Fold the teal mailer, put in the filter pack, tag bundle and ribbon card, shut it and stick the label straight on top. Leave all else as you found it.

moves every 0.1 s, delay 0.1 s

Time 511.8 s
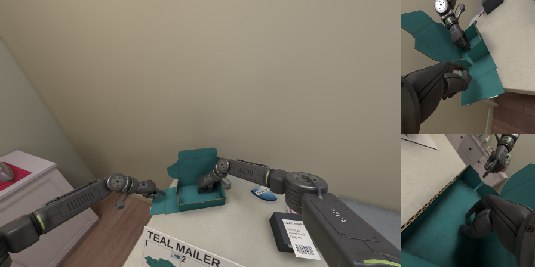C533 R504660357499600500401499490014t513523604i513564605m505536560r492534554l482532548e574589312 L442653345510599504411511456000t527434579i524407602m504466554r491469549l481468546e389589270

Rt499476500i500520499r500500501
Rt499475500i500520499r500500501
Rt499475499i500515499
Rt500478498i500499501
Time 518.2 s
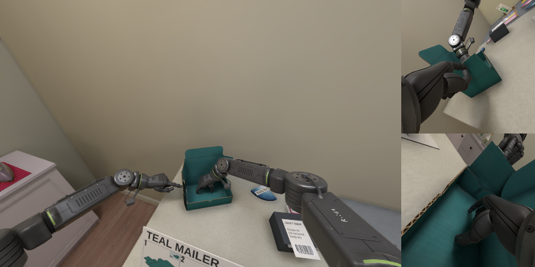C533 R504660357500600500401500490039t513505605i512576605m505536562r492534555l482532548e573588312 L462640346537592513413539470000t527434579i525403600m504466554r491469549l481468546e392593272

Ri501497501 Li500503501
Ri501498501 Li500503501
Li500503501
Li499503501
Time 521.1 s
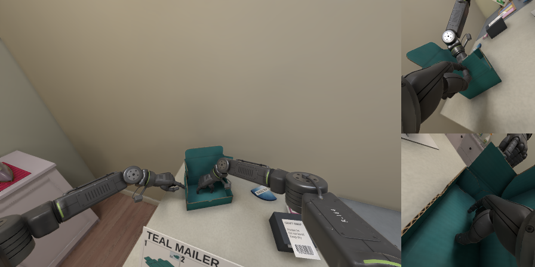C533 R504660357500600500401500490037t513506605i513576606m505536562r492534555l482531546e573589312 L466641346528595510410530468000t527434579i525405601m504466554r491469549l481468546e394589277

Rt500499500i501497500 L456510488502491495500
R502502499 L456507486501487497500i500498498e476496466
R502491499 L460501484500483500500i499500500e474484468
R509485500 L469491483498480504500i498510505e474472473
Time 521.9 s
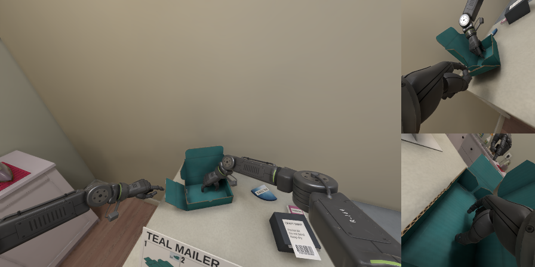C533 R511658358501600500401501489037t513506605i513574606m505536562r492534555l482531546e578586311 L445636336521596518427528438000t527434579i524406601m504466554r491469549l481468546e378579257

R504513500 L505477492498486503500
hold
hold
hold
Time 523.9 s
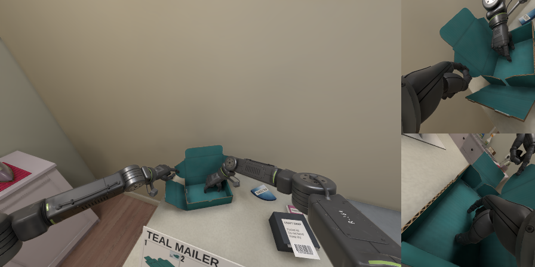C533 R513661359500600500401500488037t513505604i514574606m505536562r492534555l482531546e577588311 L460633357513597520446524419000t527434579i525408602m504466554r491469549l481468546e390585276

L497503535500508500500i498500500
L500502525501506500500
hold
hold
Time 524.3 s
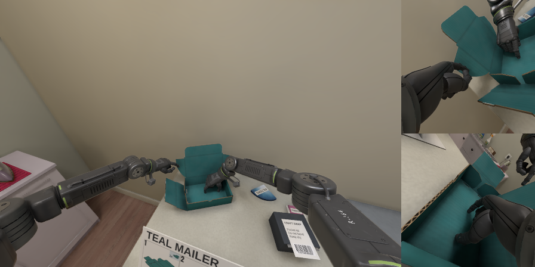C533 R513661359500600500401500488037t514505604i514574606m505536562r492534555l482531546e577588311 L459634367515597519439524425000t527434579i524409602m504466554r491469549l481468546e395581283

Li499498499
hold
L500500498500499500500
L501498485499496500500i500498499
L500497470500493500500
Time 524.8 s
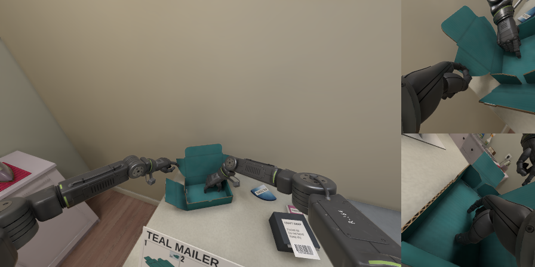C533 R513661359500600500401500488037t513505604i514574606m505536562r492534555l482531546e577588311 L459634367515597519439524424000t527434579i523408602m504466554r491469549l481468546e394581282

L500496462500495499500e480502477
L496497463501501499500e479496477
L490500472501511498500i501501500
L482502481501518498500i501501501
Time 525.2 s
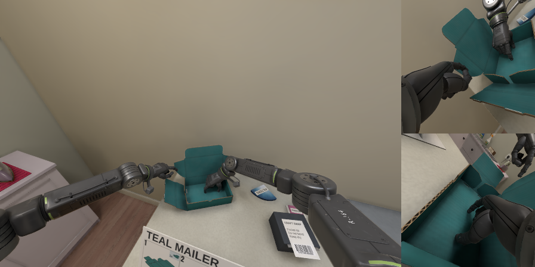C533 R513660359500600500401500488037t513505604i514574606m505536562r492534555l482531546e577588311 L459633356515597520443525422000t527434579i523407601m504466554r491469549l481468546e389581276

L476503489502522497500
L474503492503522496500
L474508491504522494500
L474513489505522492500
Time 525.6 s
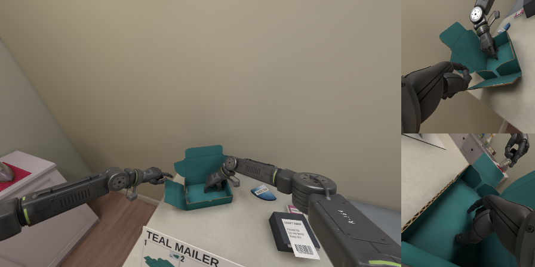C533 R513660359500600500401500488037t513505604i514574606m505536562r492534555l482531546e577588311 L452634350521596518428528437000t527434579i524408602m504466554r491469549l481468546e384576272

L473519487506522490500
L475521487507520489500
L483516490505514491500
hold
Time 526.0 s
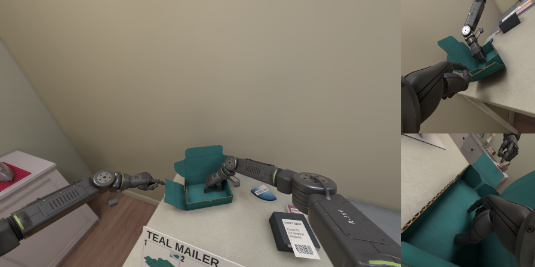C533 R513660359500600500401500488037t513505604i514574606m505536562r492534555l482531546e577588311 L443639346535592517418539459000t527434579i524408602m504466554r491469549l481468546e384587265

L498503498
hold
hold
L502519501501500499500
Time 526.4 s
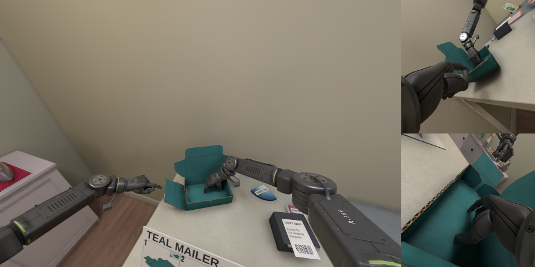C533 R513660359500600500401500488037t513505604i514574606m505536562r492534555l482531546e577588311 L441641345541590517417544465000t527434579i524408602m504466554r491469549l481468546e385590264

L506535502502500497500
L520534506502501496500
L533516509502502496500e519516515
L540492510500502500500e512499519
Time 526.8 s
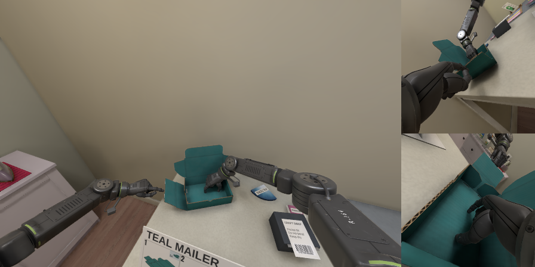C533 R513660359500600500401500488037t513505604i514574606m505536562r492534555l482531546e577588311 L443650345543588518418547466000t527434579i524408602m504466554r491469549l481468546e389596265

L540477509499502504500e505486521
L539472508497503507500e504480523
L539476508497503508500i500499499e508480526
L537483508497503509500e512483527
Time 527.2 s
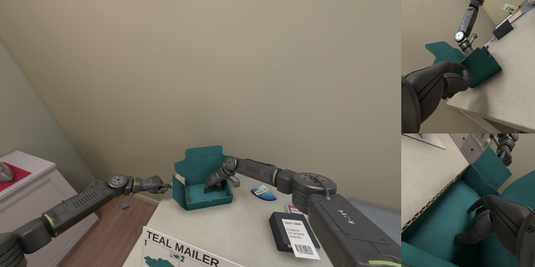C533 R513660359500600500401500488037t513505604i514574606m505536562r492534555l482531546e577588311 L456645349542590516416545468000t527434579i524408603m504466554r491469549l481468546e392594272

L535488508497502509500e514482527
L532495506496502512500
L529500505495501514500
L523504504494501517500
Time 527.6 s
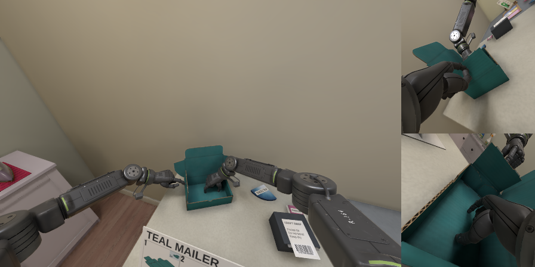C533 R513660359500600500401500488037t513505604i514574606m505536562r492534555l482531546e577588311 L469641352530595510410532469000t527434579i524409602m504466554r491469549l481468546e398586284

L516506503494500518500
L509505502496500514500i501496499
Li500497499
Li500497499
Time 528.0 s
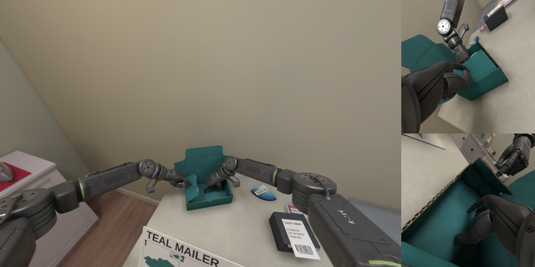C533 R513660359500600500401500488037t513505604i514574606m505536562r492534555l482531546e577588311 L474642352514599504406514468000t527434579i524409602m504466554r491469549l481468546e402580290

hold
hold
L501501500i500501500
Lt500506507i498501501m500500501
Lt498523520i496501502m501500503r500499501
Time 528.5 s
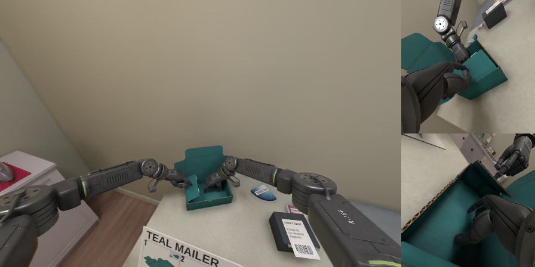C533 R513660359500600500401500488037t513505604i514574606m505536562r492534555l482531546e577588311 L474642352512599504406512468000t527434580i524408602m504466554r491469549l481468546e403579290

Lt492552526i494502502m501499506r500499503l501500501
Lt489563517i492503501m501499506r500498505
Lt488551505l501499503
Lt492530497m500498503l500499503
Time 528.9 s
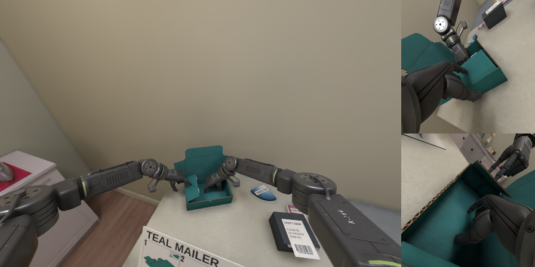C533 R513660359500600500401500488037t513505604i514574606m505536562r492534555l482531546e577588311 L474642352512599504406512468040t519490607i517409603m505465560r491467553l482468547e403579291

Li497502501
Lt498506498i497502500r500500501
Li496502500l501500501
hold
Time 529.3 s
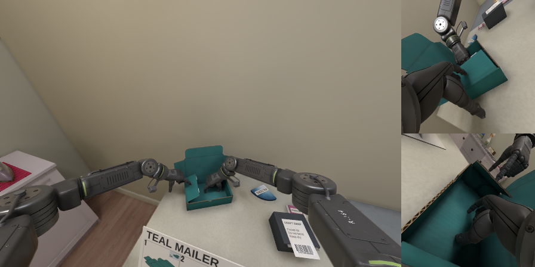C533 R513660359500600500401500488037t513505604i514574606m505536562r492534555l482531546e577588311 L474642352512599504406512468061t513510603i514411603m505463562r491467555l482467550e403580291

Li497502500
hold
L500501500500500499500t500493502i500509503
L502503499502501494500t500487501i501515502
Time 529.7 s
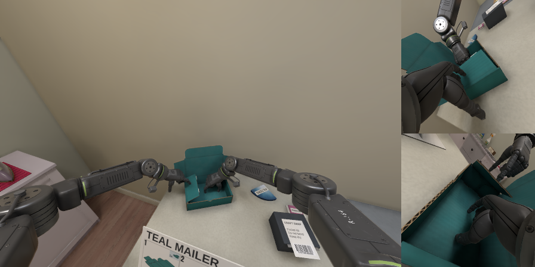C533 R513660359500600500401500488037t513505604i514574606m505536562r492534555l482531546e577588311 L474642352512599504406512468061t513511603i511412603m505463562r491467555l482467550e402580291

L503506498503503489500t500485501i502516502
L504508497505503484500t500489500
L504510498505502482500t500492500i501508500l500500499
L505510498506500482500t501478498i502522498m500500498r500500498l500500498
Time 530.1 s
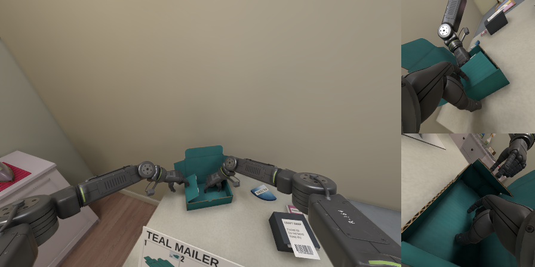C533 R513660359500600500401500488037t513505604i514574606m505536562r492534555l482531546e577588311 L475644352528596508409529472035t513494605i512429605m505463562r491467555l482467550e401588286

L507510498506499482500t502466493i504533492m500500497
L507510498506498481500t500505500i501494500m500500501r500500501l500500501e506534482
L508510498506498481500i499478502m500500502
L508510497505497483500i498470503
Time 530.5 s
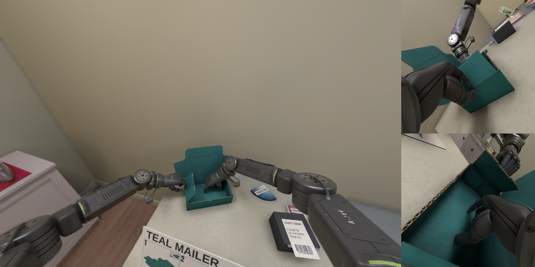C533 R513660359500600500401500488037t513505604i514574606m505536562r492534555l482531546e577588311 L477646352545588515416548473010t513479604i514450602m505463561r491467555l482467549e402596281

L512508498504498486500i498468501
L515506498503498491500i499465501
L517504500i499466499
L516501500501499499500i499467497
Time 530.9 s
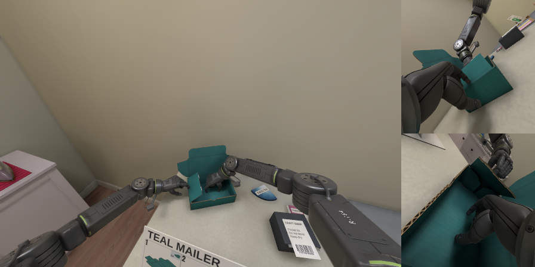C533 R514660360499600500401499488035t513505604i513568605m505536562r492534555l482531546e578588311 L480647351558579521426561473032t513493605i513433606m505463562r491467556l482467550e405605276

L512502500499499502500i500485495
L508502500498500505500i500497498
L506503500497500508500i500504501
L505504501497500510500i501508503
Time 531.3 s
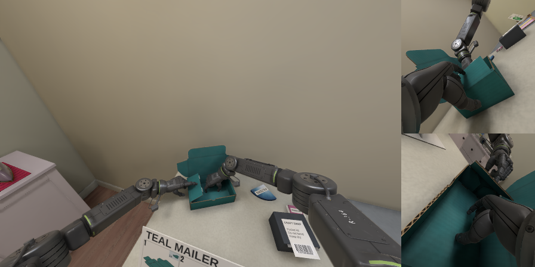C533 R513660360499600500401499488034t513506604i513570606m505536562r492534555l482531546e577588311 L483648351556581520424559472045t513493605i512408601m505463562r491467556l482467550e406606276

L504504501497500511500i501511503
Li501514503
Li501515503
L500501500i501515502
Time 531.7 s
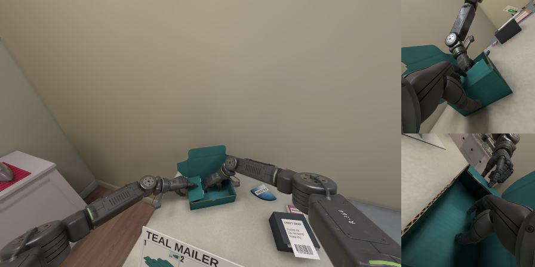C533 R513660359499600500401499488034t513506604i513570606m505536562r492534555l482531546e577588311 L484649351547587518419550471039t513493605i512419604m505463562r491467556l482467550e405601280

L500501500499501501500i501513501
Li501511500
Li501508500
L500500499500500500500
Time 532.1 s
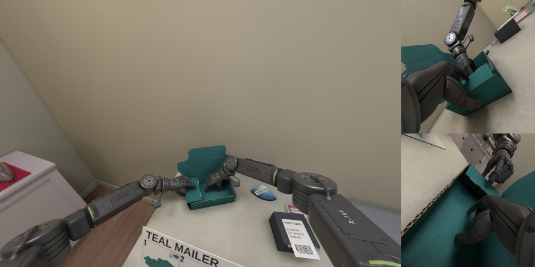C533 R513660359499600500401499488034t513506604i513570606m505536562r492534555l482531546e577588311 L484649351546587517418549471034t513493605i513429605m505463562r491467556l482467550e406601281

hold
hold
L499501500501499497500
L498500500502499494500i501503500
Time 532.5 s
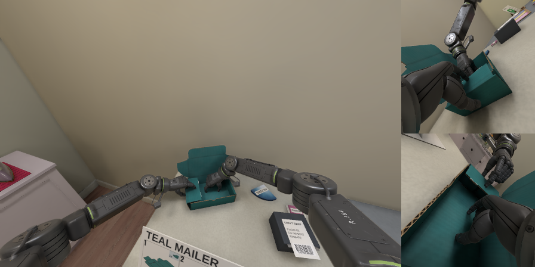C533 R513660359499600500401499488034t513506604i513570606m505536562r492534555l482531546e577588311 L484649351547587517418549471034t513493605i513430605m505463562r491467556l482467550e406601281

L498500500503498490500i500503500
L498499500504498489500i500502500
L501498501503499491500
L505498502i500501500
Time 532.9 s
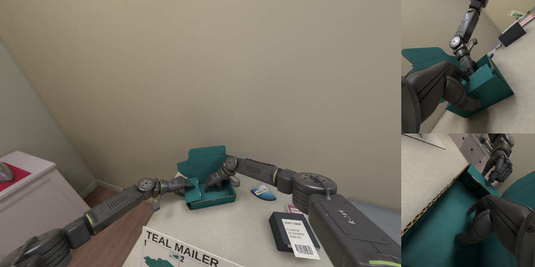C533 R513660359499600500401499488034t513506604i513570606m505536562r492534555l482531546e577588311 L484649351555581521424559471033t513493605i513431605m505463562r491467556l482467550e406605277

L508498502501500498500i500500501
L508499502i500499500e504499505
L507500501500500502500i500499500
L506501501498500505500i500499500
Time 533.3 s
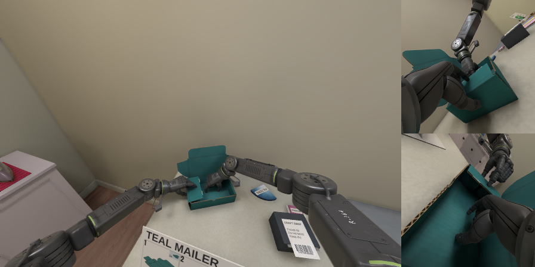C533 R513660360499600500401499488034t513506604i513570606m505536562r492534555l482531546e577588311 L486648352557579522426561472034t513493605i513430606m505463562r491467556l482467550e408607277

L505502501497500507500
L504502501497501507500
L502501501498501506500t500499500i499500500
hold
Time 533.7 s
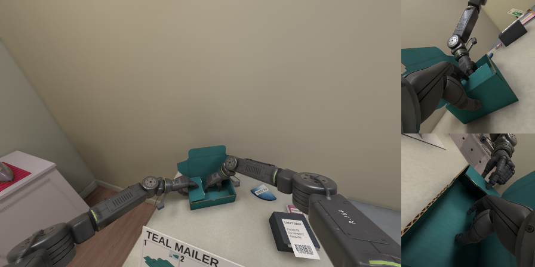C533 R513660360499600500401499488034t513506604i513570606m505536562r492534555l482531546e577588311 L488649352552584519422555471035t513494605i513429606m505463562r491467556l482467550e408604280

L500500501500500501500
hold
hold
L500501500
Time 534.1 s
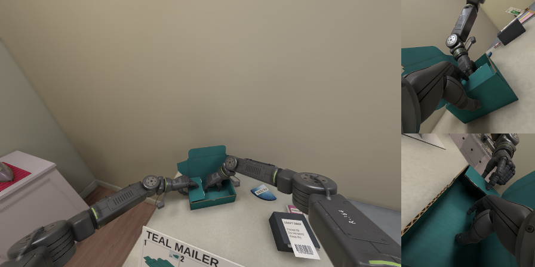C533 R513660360499600500401499488034t513506604i513570606m505536562r492534555l482531546e577588311 L488649353550584519421554471035t513493605i512429606m505463562r491467556l482467550e408603281

L500501500499500501500t500494500i501505500
L500503500498501505500t500492500i501507500m500500499r500499498l501500499
L501504501497502510500m500500498l501500498
L501505501496502514500t500492499i500507499
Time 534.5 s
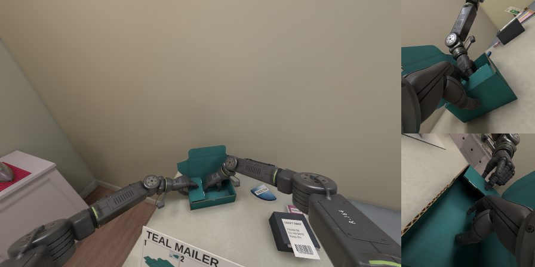C533 R513660360499600500401499488034t513506604i513570606m505536562r492534555l482531546e577588311 L488649352548586517419551470031t513491605i513431606m505463562r491466555l482467550e408602282

L501505501495502515500t500492499i500507499r500500499
L500505501495502516500t500492499i500508499m500500499r500500499
L500504501495501516500t500492499i501508499e507469522
L499503500495500515500e508469521
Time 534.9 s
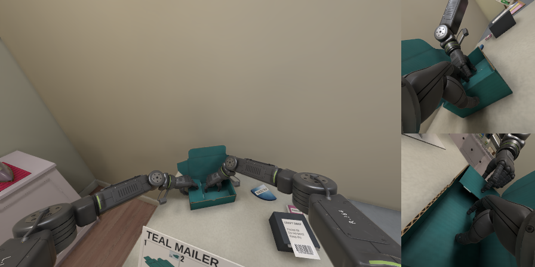C533 R513660360499600500401499488034t513506604i513570606m505536562r492534555l482531546e577588311 L487651353533594511411534470025t513486604i512434605m505463560r492466553l482467548e408594288

L499503500495499514500t500494500i501508500
L498504500495499514500
L498503500495499515500i501508499
L497503499496499514500t500495500i501509499
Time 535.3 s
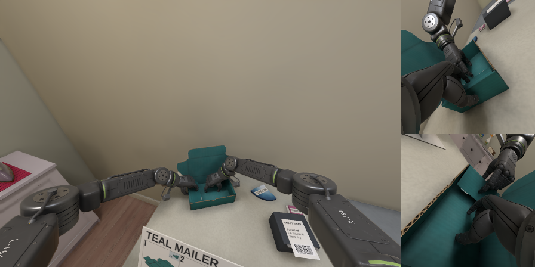C533 R513660359499600500401499488034t513506604i513570606m505536562r492534555l482531546e577588311 L487652352516598506407517468020t513482604i513436605m505463560r492466553l482467548e411585294

L497502499496498512500i501510498
L496502499496497511500t499496499
L496501499496497510500i501510498
L497501500496496511500t500496499i500508499
